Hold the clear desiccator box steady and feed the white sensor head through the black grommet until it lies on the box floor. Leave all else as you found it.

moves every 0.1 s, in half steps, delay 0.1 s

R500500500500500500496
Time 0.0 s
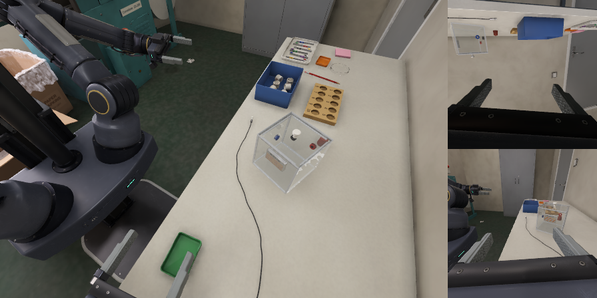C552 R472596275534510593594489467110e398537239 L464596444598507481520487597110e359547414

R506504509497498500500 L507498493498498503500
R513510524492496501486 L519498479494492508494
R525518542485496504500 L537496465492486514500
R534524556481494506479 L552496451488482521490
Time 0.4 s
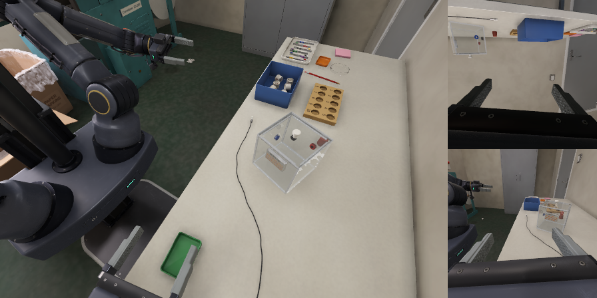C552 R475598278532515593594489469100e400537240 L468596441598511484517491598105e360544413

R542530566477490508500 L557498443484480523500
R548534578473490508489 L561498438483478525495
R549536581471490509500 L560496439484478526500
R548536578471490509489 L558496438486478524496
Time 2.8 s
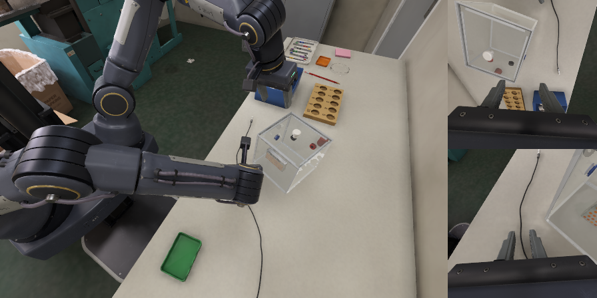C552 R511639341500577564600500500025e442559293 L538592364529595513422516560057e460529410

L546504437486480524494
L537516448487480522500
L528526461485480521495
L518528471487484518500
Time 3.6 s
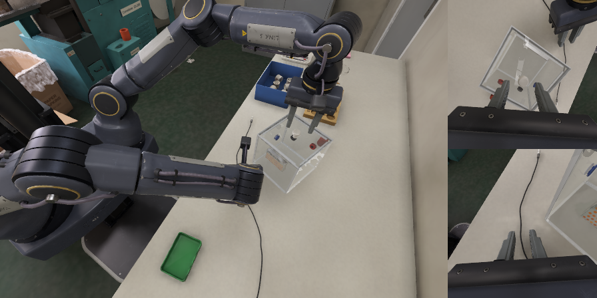C552 R512639341500577564600500500025e441559293 L551599348500600500408499539046e487550393

hold
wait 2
R496498499 L496496499
L494494501
hold
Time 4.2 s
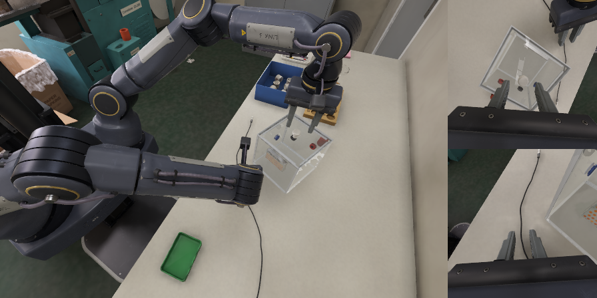C552 R511639340500577564600500500025e441559293 L550598348500600500408500539046e487550393

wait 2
R497498500
R497502505500502500500
R495504507500504500500
R494506508500504500500
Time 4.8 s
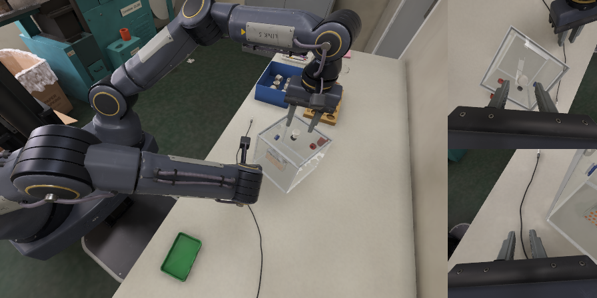C552 R511639341500577564600500499025e441559293 L550598348500600500408500539046e487549393

R494504508500504500497
R494504508498504499500
R495504507
R497506505501502498500
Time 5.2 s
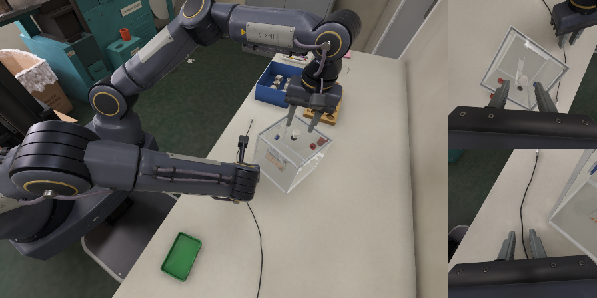C552 R510641343502577564600500496022e441558294 L550598348500600500408500539046e487549393

R496508502
R497508500500502500500
R498506499
R498504499
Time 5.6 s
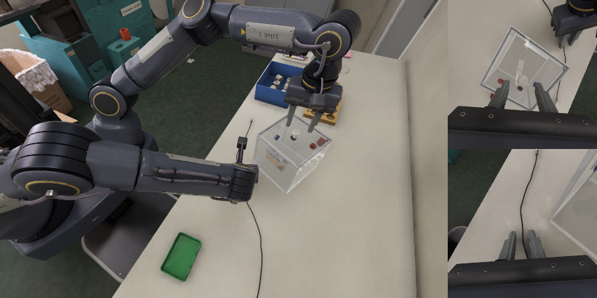C552 R510643344503577564600500495022e441558294 L550598348500600500408500539046e487549393

R498504499
R497504500
R497498500
hold
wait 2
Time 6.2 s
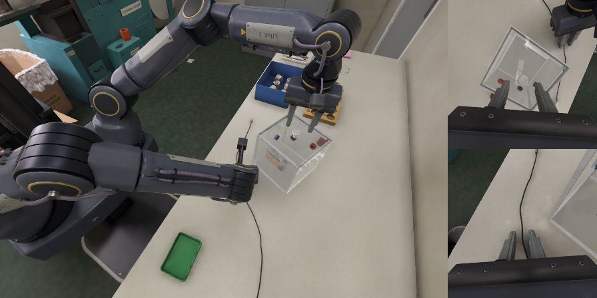C552 R510643344503577564600500495022e441559294 L550598348500600500408500539046e487549393

hold
hold
hold
hold
R497498498500500500478
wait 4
R497498500
hold
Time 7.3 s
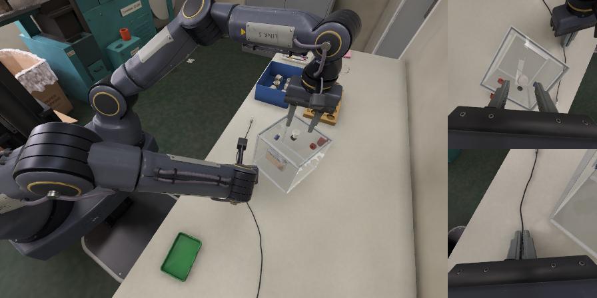C552 R510643343503577564600500495001e441559294 L550598348500600500408500539046e487549393

hold
hold
hold
hold
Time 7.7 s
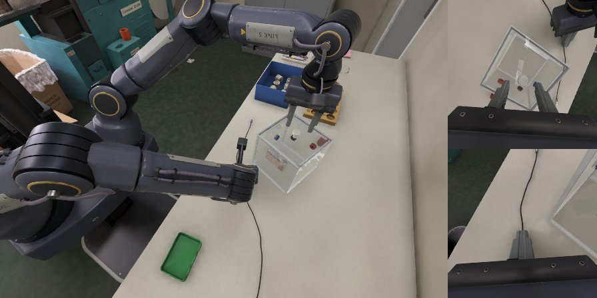C552 R510643344503577564600500495000e441559294 L550598348500600500408500539046e487549393

R494492481
R492486460501504498500
R489482439501506498500
R487480425500506500500 L496500499500500500494
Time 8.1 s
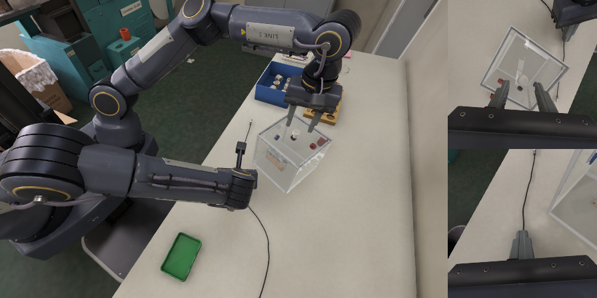C552 R509642338505576564600500493000e440557291 L550598348500600500408500539046e487549393

R484482415500506500500 L496512499
R482486411500506500500 L496524499500500500490
R482490407500506500500 L496526499
R482496407500504500500 L497518498500500500496
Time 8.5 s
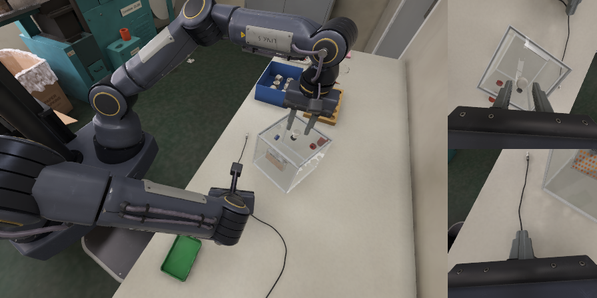C552 R506638319508576564599499488000e436551281 L550602348500600500408500539036e487550394

R482498407500504500500 L498514499
R482500407500504500500 L497512500500500500468
R481500409500504500500
R483500410 L497502500
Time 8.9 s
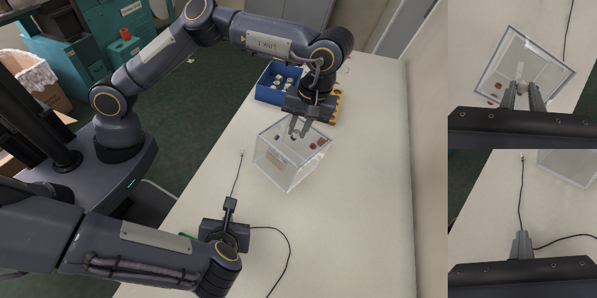C552 R503638298510576564599499485000e433549270 L550605348500600500408500539021e487551395

R482504407500502500500
R483508410500502500500
R485512421
R486514429499502502500
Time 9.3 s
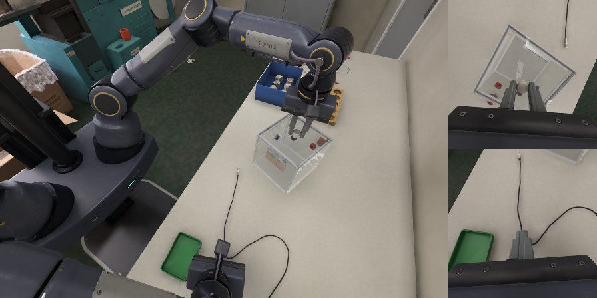C552 R499640279511576564599499483000e430551260 L550605348500600500408500539021e487551395

R489512443
R491510457500500500530
R493506478
hold
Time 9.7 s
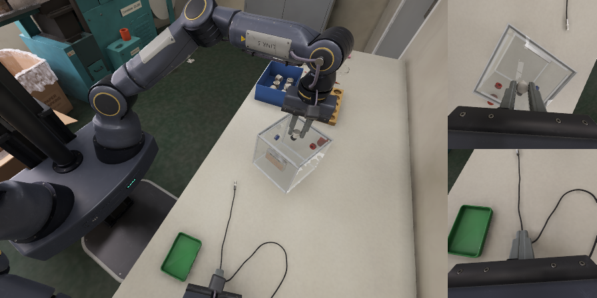C552 R497643267511576564598500483000e429554254 L550605348500600500408500539021e487551395

hold
hold
hold
R499496502
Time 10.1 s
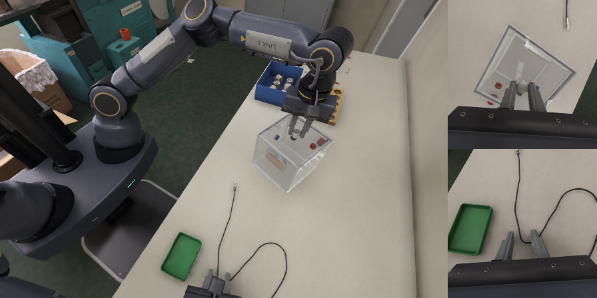C552 R497643267511576563598500483030e429555253 L550605348500600500408500539021e487551395

R500480510 L497502500500510500500
R502462521 L497502500500522500500
R505452535e495470528 L497502500500538500500
R507450549 L496502499500552500500
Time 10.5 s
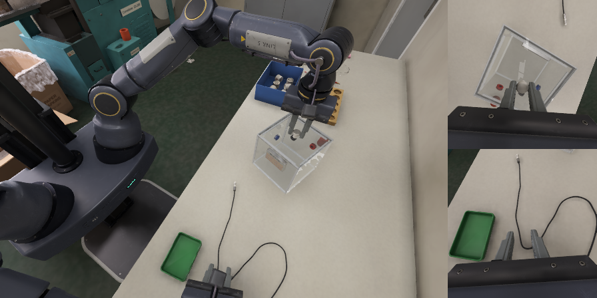C552 R498637270511576563598500483030e428552255 L550605348500600500413500548021e487551395

R512466567500502500500 L496502499500564500500
R516484578500504500500 L496502499500570500500
R520494590500506500500 L496502499501574498500
R520498590 L496500499501574498500
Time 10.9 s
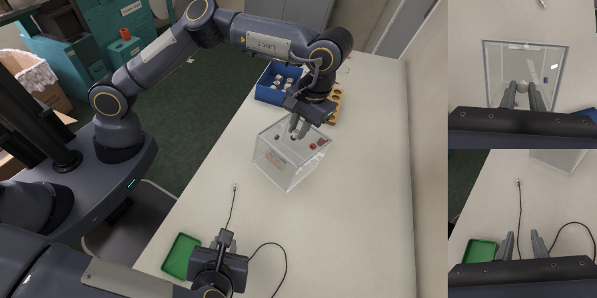C552 R502631286512577563598500481030e428546263 L550605348500600500444500583022e488553396

R518500589501504498500 L496500499502576501500
R520500583501506498497 L497500500502576501500
R517498573 L497500500500576500500
R514496564500502500500 L496498499500576500500
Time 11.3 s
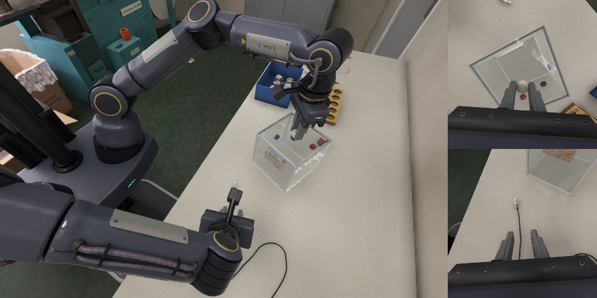C552 R507632305515576563597500477029e431545272 L550606348500600500496500600021e489554396

R509498550500502500500 L496498499500574500500
R506498536 L496498499500572500500
R502498521501502498500 L496498499501574498500e509516501
L497498500501572498500
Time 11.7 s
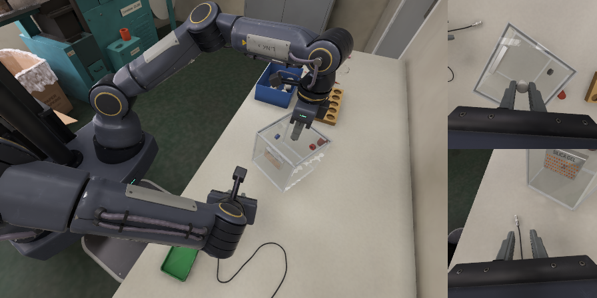C552 R509631315515576563597500476027e432546278 L550606348500600500550500587022e490556397

L498498499500574500500
L498498499500572500500
L497498500500572500500
L496498499500572500500
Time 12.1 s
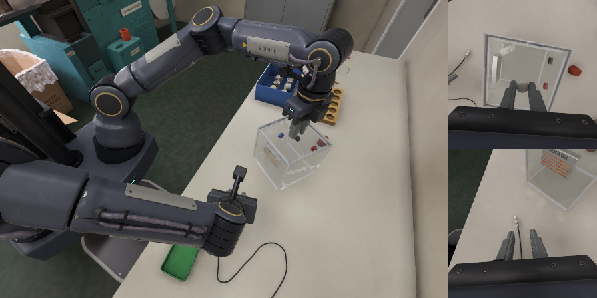C552 R509632315516576563597500475027e432546278 L550606348500600500588500548021e491558398

L496498499500572500500
R497498500 L497498498500570500500
L498498499500564500500
L498498499500554500500
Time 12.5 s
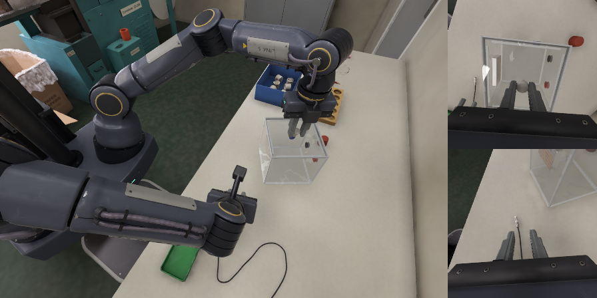C552 R509632315516576563597500475027e432546278 L550606348500600500600500496021e491560398

L497498500500538500500
L496498499500526500500
L496498499500514500500
hold
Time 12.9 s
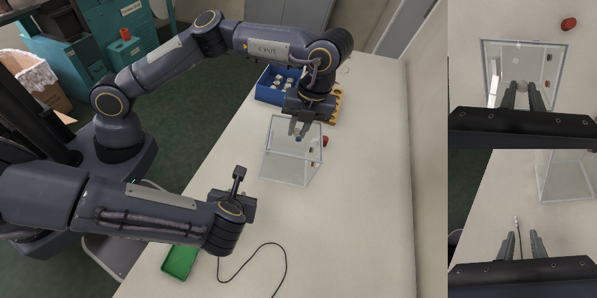C552 R509632315516576563597500475027e432546278 L550606348500600500596500471021e491560398

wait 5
L496500499
hold
hold
L497498500
hold
R498498499
hold
L497498500500500500517
hold
hold
hold
hold
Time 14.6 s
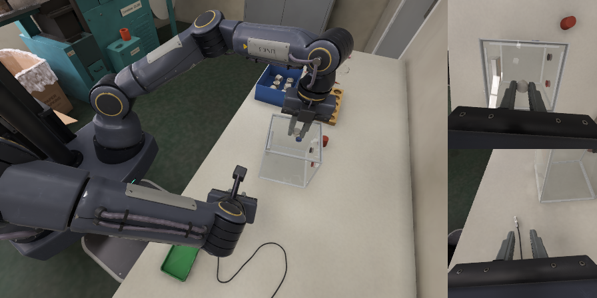C552 R509632315516576563597500475027e432546278 L550606348500600500595500470021e491560398

hold
L497498498500492500511
L497498498501472498500
L497498498501450498519
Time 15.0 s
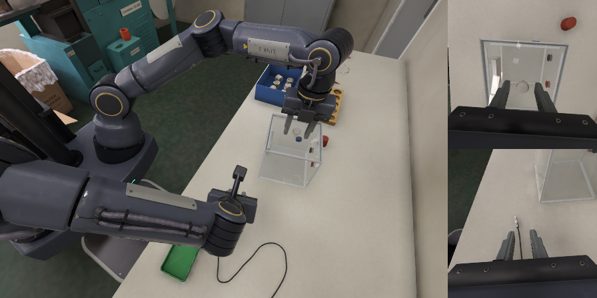C552 R509632315516576563597500475027e432546278 L550606348500600500596500472049e491560398

L497498498500428500500
L496498499500414500525
L496498499500410500500
L498498499498408499524
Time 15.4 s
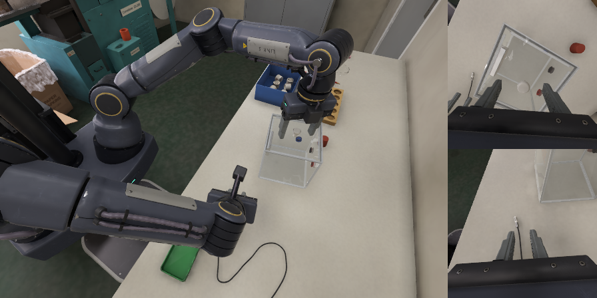C552 R509632315516576563597500475027e432546278 L550606348500600500598500522082e491559398

L498496499498408499500
L496498499500414500500
L496498499500426500500
R496502502500498500500 L498496496504448498500
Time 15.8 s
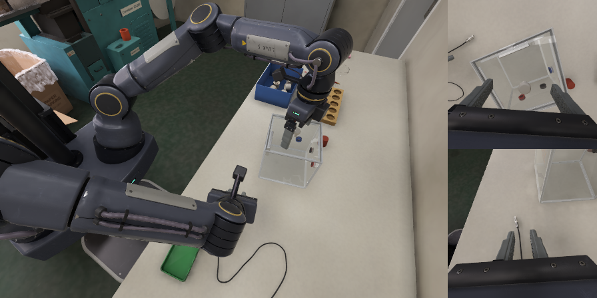C552 R509632315516576563597500475027e432546278 L550606348500600500561500579106e490556397

R496512512500492500500 L494492488512468494500
R495522521500486500497 L492490480519482491500
R494526525500482500500 L492490480520486492500
R496524527500482500500 L491490481519488494500
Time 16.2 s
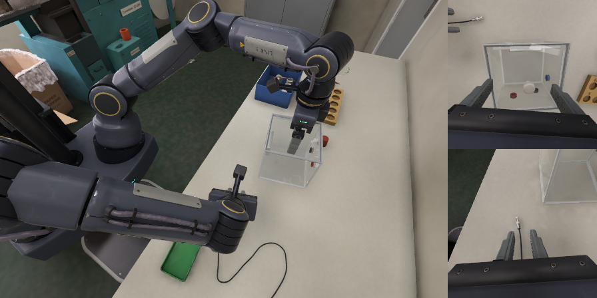C552 R509634317513576563598500480027e434548279 L549605346503600506537493593106e489553393

R496522524500484500500 L492492484516490494500
R494518515500488500500 L494494488511494495500
R496514509 L495500494507496497500
R498510503500498500500 L497508498
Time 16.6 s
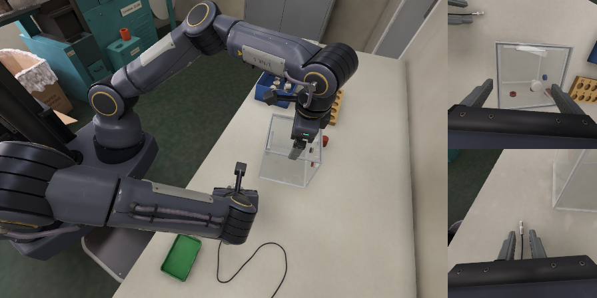C552 R508640323504576564600500493024e438554281 L548604342506598520528479594106e490552386

R497508500 L497514498
R497508500 L497516498
R497510500 L497514500
R498508499 L497510500
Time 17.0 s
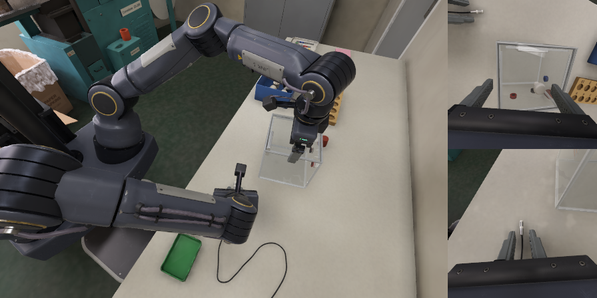C552 R508642323503576564600500494024e439556282 L548606341506597522527478594106e490553386

hold
L497500498
R496498499498500499476 L497498498500500500479
hold
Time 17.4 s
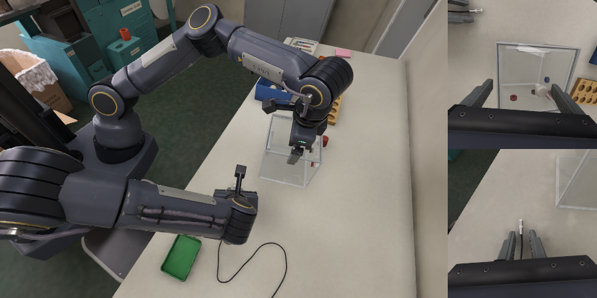C552 R508643323503576564600500494024e440557282 L548608342506597521527478594106e491554386

L497498500
hold
hold
hold
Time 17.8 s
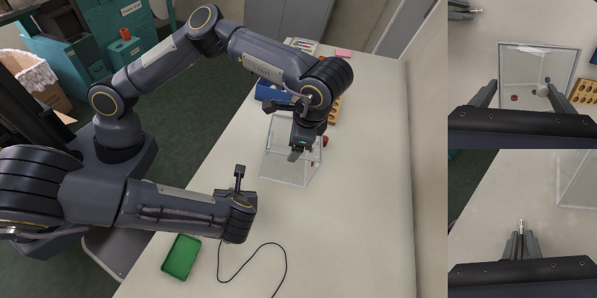C552 R508643323504577564600500494008e439556282 L548608341506597521527478594090e491554386

hold
hold
L497498500500500500505
hold
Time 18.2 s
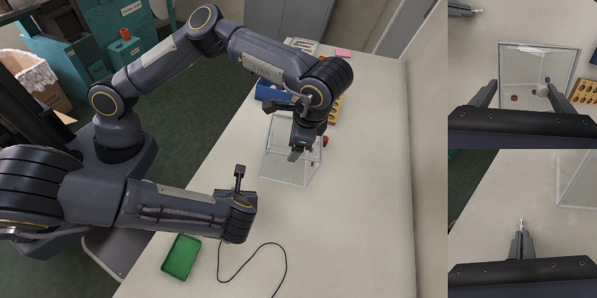C552 R508643323504577564600500494002e439556282 L548608341506597521527478594090e491554386

hold
hold
hold
hold
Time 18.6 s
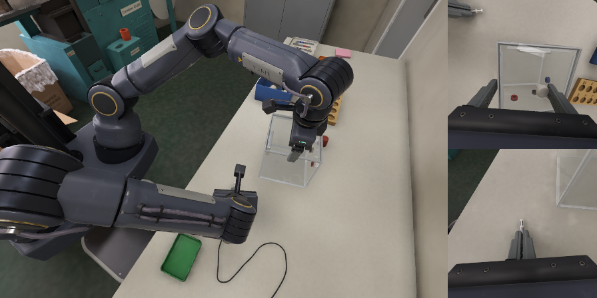C552 R508643323504577564600500494002e439556282 L548608341506597521527478594090e491554386

hold
hold
hold
hold
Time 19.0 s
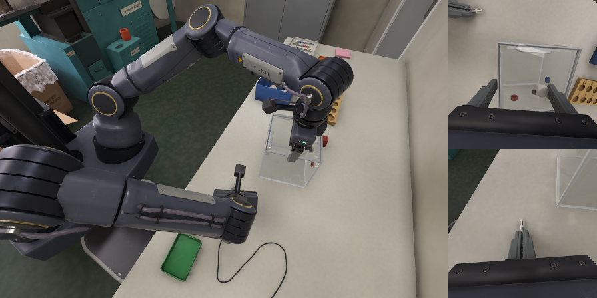C552 R508643323504577564600500494002e439556282 L548608341506597521527478594090e491554386

hold
hold
hold
hold
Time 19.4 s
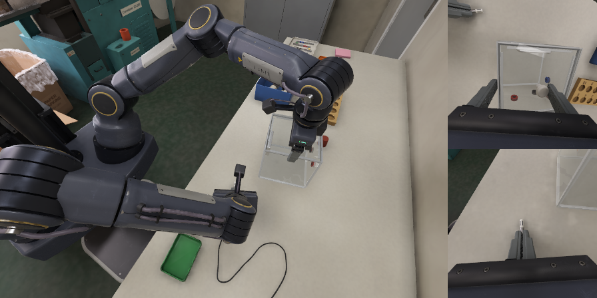C552 R508643323504577564600500494002e439556282 L548608341506597521527478594090e491554386

hold
hold
hold
hold
hold
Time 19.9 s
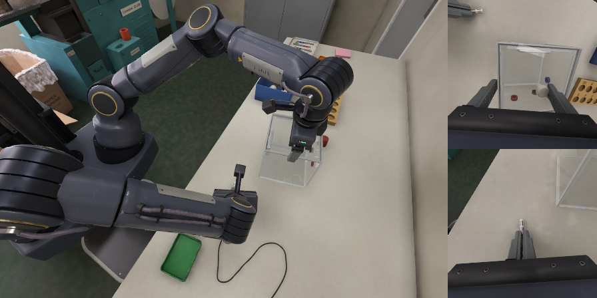C552 R508643323504577564600500494002e439556282 L548608341506597521527478594090e491554386

hold
hold
hold
hold
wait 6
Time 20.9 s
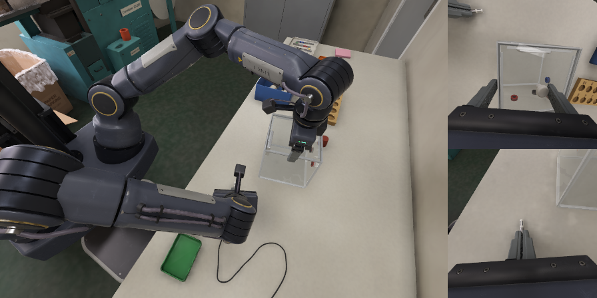C552 R508643323504577564600500494002e439556282 L548608342506597521527478594090e491554386

hold
hold
hold
hold
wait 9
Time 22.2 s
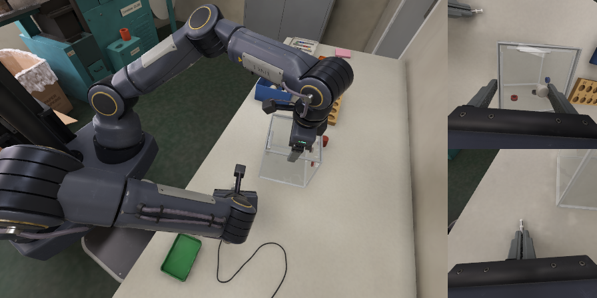C552 R508643323504577564600500494002e439556282 L548608342506597521527478594090e491554386

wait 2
L496498499501506498490e504508501
L494498501501512498500
L492498501502520501500
L492498501502526501500
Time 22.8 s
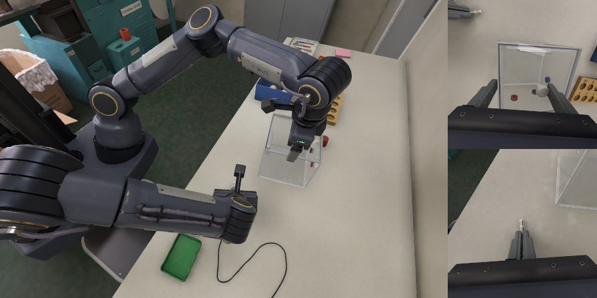C552 R508643323504577564600500494002e439556282 L548608342508597521531478593090e491554387

R498500499 L489498502501532498500
L488498504501534498500
L489498505503536500500
L490498503503534500500
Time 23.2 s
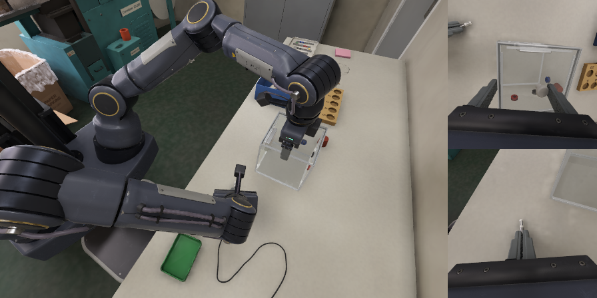C552 R508643323504577564600500494002e439556282 L546608342512598519551478583089e489553392

L489498505503536500500
L491498506500534500500
L493498507500534500500
L491498506501534498500
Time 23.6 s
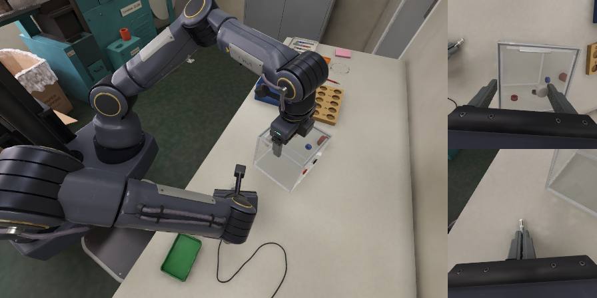C552 R508643323504577564600500494002e439556282 L545608343516598515571478566089e487551396

L491498506501534498500
L493498507501534498500
L494498508501534498500
L494498508501536498500
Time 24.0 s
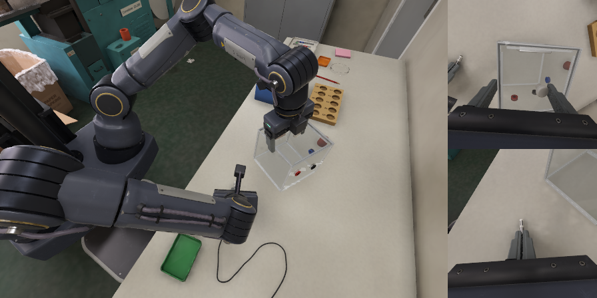C552 R508643323504577564600500494002e439556282 L543608345520598510586478546089e485550401

L494498508501534498500e497506522
L495498507501534498500
L497498508501534498500
L497498508501534498500
